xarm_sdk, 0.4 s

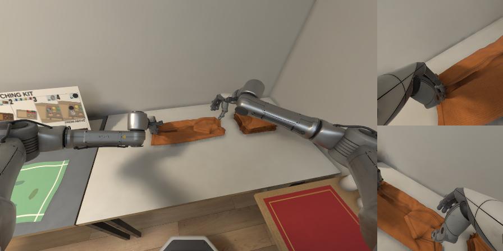R 714 -147 134, -4 26 -97, 95 31 5, 54, tips 13 16 134, 25 86 135, 7 86 135, -11 87 131. L 674 184 23, 2 -14 -99, -99 -17 0, 0, tips 18 -45 132, 24 -56 134, 6 -58 134, -12 -56 132. Base. Head 0 46. Camera 137 0 641, 69 0 -72, 0 -100 0
right.set_servo_cartesian([713.7, -146.9, 134.0, 177.2, -14.8, 108.8])
right.set_gripper_position(444)
right.move_thumb(12.8, 15.5, 134.2)
right.move_index(25.1, 85.7, 135.2)
right.move_middle(6.6, 86.1, 135.0)
right.move_ring(-11.1, 87.0, 131.5)
left.set_servo_cartesian([674.1, 183.6, 22.6, 179.9, -8.2, -80.4])
left.set_gripper_position(0)
left.move_thumb(17.8, -44.7, 132.0)
left.move_index(24.1, -55.6, 133.9)
left.move_middle(6.3, -58.2, 134.0)
left.move_ring(-11.5, -56.2, 131.6)
base.move(0.0, 0.0, 0.0)
head.move(0.1, 46.1)

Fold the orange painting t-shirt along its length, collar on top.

right.set_servo_cartesian([713.8, -146.8, 134.1, 177.2, -14.8, 108.8])
right.set_gripper_position(447)
right.move_thumb(12.6, 15.3, 134.2)
right.move_index(24.8, 85.0, 135.2)
right.move_middle(6.6, 85.8, 135.8)
right.move_ring(-11.0, 87.2, 131.5)
left.set_servo_cartesian([674.1, 183.6, 20.6, 179.9, -8.2, -80.4])
left.move_thumb(17.0, -47.7, 130.9)
left.move_index(23.9, -52.5, 133.4)
left.move_middle(6.3, -55.8, 132.9)
left.move_ring(-11.5, -53.9, 131.4)
base.move(0.0, 0.1, 0.0)
